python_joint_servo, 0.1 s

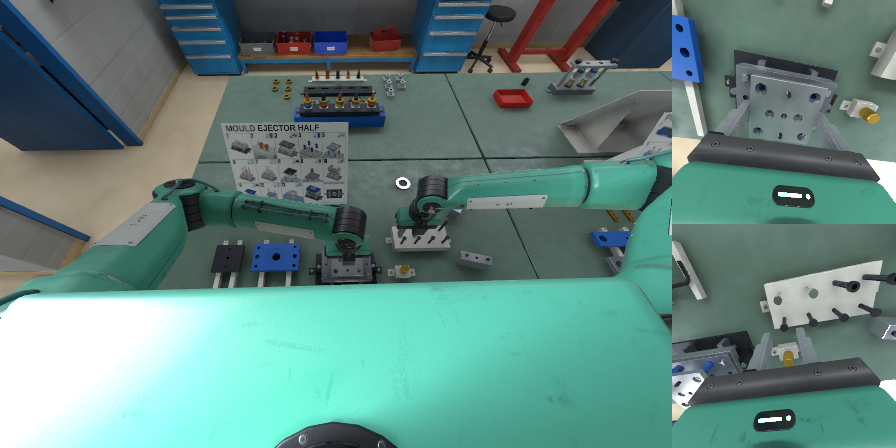R joints 78 53 -114 120 -114 65 -105, 433 -240 109, 0 1 -100, -1 -100 -1, 36. L joints 59 14 -97 114 56 -89 101, 350 -42 111, 0 -2 -100, -1 -100 2, 94. Torso joints 827. Base. Head -2 61. Camera 121 -4 750, 48 -1 -88, -3 -100 0
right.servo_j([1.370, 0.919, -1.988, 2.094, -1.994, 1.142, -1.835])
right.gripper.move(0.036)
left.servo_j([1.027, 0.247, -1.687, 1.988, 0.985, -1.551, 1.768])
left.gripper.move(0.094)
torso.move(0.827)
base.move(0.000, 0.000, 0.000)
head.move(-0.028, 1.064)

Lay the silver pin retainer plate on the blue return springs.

left.servo_j([1.025, 0.247, -1.688, 1.985, 0.982, -1.549, 1.765])
left.gripper.move(0.084)
